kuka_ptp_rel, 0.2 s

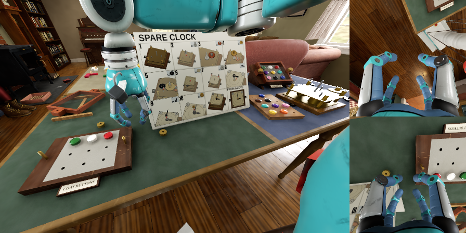R joints 67 38 -69 107 74 -90 59, 403 -116 85, 0 0 -100, 94 35 0, 35, tips 0 -24 123, 24 0 123, 0 24 123, -24 0 123. L joints 83 85 -55 116 -69 102 -36, 375 333 335, 0 0 -100, 0 -100 0, 61, tips 0 37 123, 37 0 123, 0 -37 123, -37 0 123. Torso joints 444. Base. Head -37 37. Camera 146 -52 271, 64 -48 -60, -60 -80 0

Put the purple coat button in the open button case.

R: PTP_REL {A1 -3.41, A2 8.18, A3 0.98, A4 8.63, A5 -0.03, A6 0.39, A7 0.81}
R: GRIP(34.6)
L: PTP_REL {A1 0.05, A2 -0.07, A3 -0.01, A4 0.00, A5 0.00, A6 0.03, A7 0.08}
L: GRIP(62.1)
